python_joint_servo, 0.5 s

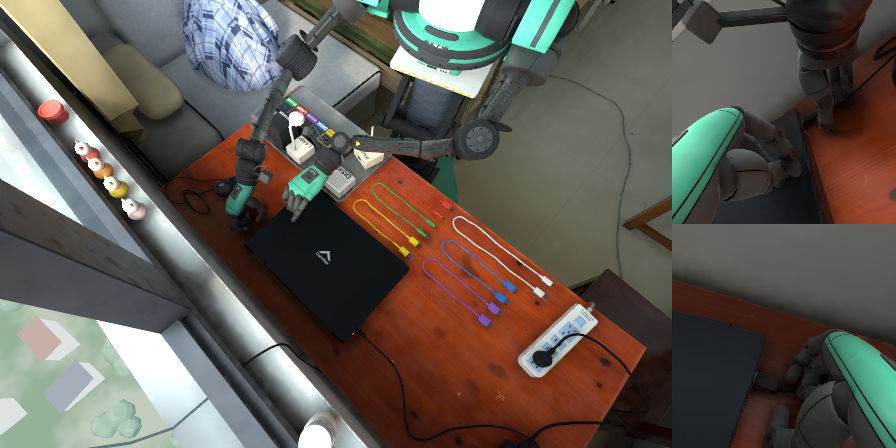R joints 55 32 -40 64 41 -48 47, 709 -246 -1, 15 38 -91, 93 -36 1, 14, tips 17 26 106, 17 67 108, 6 44 74, -10 40 66, -21 39 60. L joints 67 0 -81 71 -3 -56 74, 612 -167 35, 43 -12 -90, -86 24 -44, 0, tips 14 -56 121, 25 -46 119, 3 -45 119, -13 -52 122, -28 -89 109. Torso joints 211. Base. Camera 917 175 878, -34 -23 -91, -49 87 -3
right.servo_j([0.960, 0.561, -0.701, 1.121, 0.713, -0.839, 0.818])
right.gripper.move(0.014)
right.move_thumb(0.017, 0.026, 0.106)
right.move_index(0.017, 0.067, 0.108)
right.move_middle(0.006, 0.044, 0.074)
right.move_ring(-0.010, 0.040, 0.066)
right.move_little(-0.021, 0.039, 0.060)
left.servo_j([1.166, 0.000, -1.406, 1.240, -0.051, -0.986, 1.298])
left.gripper.move(0.000)
left.move_thumb(0.014, -0.056, 0.121)
left.move_index(0.025, -0.046, 0.119)
left.move_middle(0.003, -0.045, 0.119)
left.move_ring(-0.013, -0.052, 0.122)
left.move_little(-0.028, -0.089, 0.109)
torso.move(0.211)
base.move(0.000, 0.000, 0.000)

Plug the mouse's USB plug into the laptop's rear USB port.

right.servo_j([0.969, 0.552, -0.702, 1.097, 0.722, -0.833, 0.804])
right.move_ring(-0.010, 0.040, 0.065)
left.servo_j([1.413, -0.030, -1.772, 1.186, 0.154, -0.953, 1.591])
left.move_thumb(0.010, -0.045, 0.125)
left.move_index(0.027, -0.048, 0.122)
left.move_middle(-0.001, -0.052, 0.124)
left.move_little(-0.028, -0.090, 0.109)
torso.move(0.210)
